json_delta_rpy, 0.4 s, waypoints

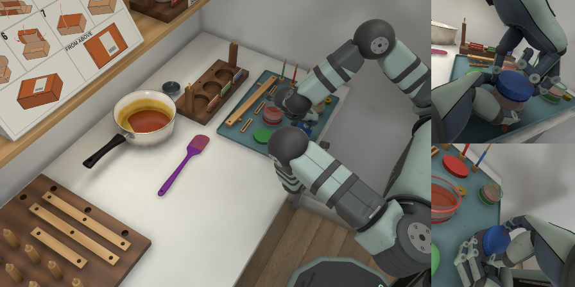R 408 -162 67, -2 1 -100, -50 -87 1, 56, tips 10 6 105, 21 74 105, 6 74 105, -8 36 46. L 408 -159 28, -1 -92 -40, -100 2 -1, 60, tips 11 -3 104, 21 -75 105, 6 -77 105, -9 -36 47. Base. Camera 222 718 971, 32 -57 -76, -85 -52 3

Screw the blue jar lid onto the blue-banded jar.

{"right": {"position": {"x": 0.0, "y": -0.2, "z": 0.6}, "rotation": {"roll": 0.0, "pitch": 0.1, "yaw": -4.6}, "grip": 0.51, "thumb": {"thumb_x": 13.0, "thumb_y": 41.0, "thumb_z": -12.0}, "index": {"index_x": -3.4, "index_y": -21.4, "index_z": -2.1}, "middle": {"middle_x": -1.4, "middle_y": -21.9, "middle_z": -4.9}, "ring": {"ring_x": 0.0, "ring_y": 0.0, "ring_z": -0.1}}, "left": {"position": {"x": 0.3, "y": 0.1, "z": -0.4}, "rotation": {"roll": 0.0, "pitch": -0.2, "yaw": 0.9}, "grip": 0.56, "thumb": {"thumb_x": 5.2, "thumb_y": -47.3, "thumb_z": -12.9}, "index": {"index_x": -2.5, "index_y": 24.5, "index_z": -3.0}, "middle": {"middle_x": -1.3, "middle_y": 25.8, "middle_z": -5.3}, "ring": {"ring_x": 0.0, "ring_y": 0.0, "ring_z": -0.1}}}
